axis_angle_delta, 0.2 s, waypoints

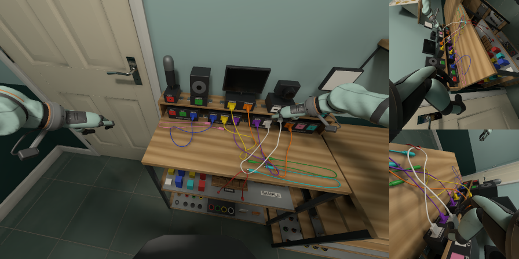R 563 -347 944, 42 -6 -91, 15 99 1, 8, tips 15 25 90, 15 53 92, 5 38 52. L 437 291 1027, 40 17 -90, -37 93 0, 15, tips 14 -20 90, 14 -59 92, 5 -37 62. Base. Head 0 41. Camera 143 -1 1365, 66 0 -75, 0 -100 0

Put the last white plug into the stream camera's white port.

right position: 1.9 -0.1 -0.3; rotation: -0.64 -0.58 -0.50 0.4; gripper: 0.0; thumb: 0.2 1.8 -0.9; index: 0.3 -1.6 -1.0; middle: 0.0 0.0 0.0
left position: 0.0 0.0 0.0; gripper: 1.5; thumb: 0.0 0.0 0.0; index: 0.0 0.0 0.0; middle: 0.0 0.0 0.0
base: 0.0 0.0 0.0
